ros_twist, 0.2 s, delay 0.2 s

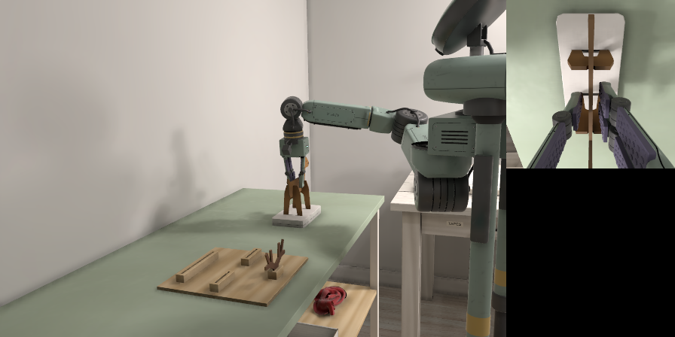R 737 -181 125, 2 -10 -99, 98 21 0, 20. Base. Camera -103 1152 452, 60 -78 -17, -80 -60 -4

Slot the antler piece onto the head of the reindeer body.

twist: {linear: {x: -0.014, y: 0.027, z: 0.133}, angular: {x: 0.00, y: 0.00, z: 0.00}}
gripper: {position: 0.029}
cmd_vel: {linear: {x: 0.000, y: 0.000}, angular: {z: 0.00}}
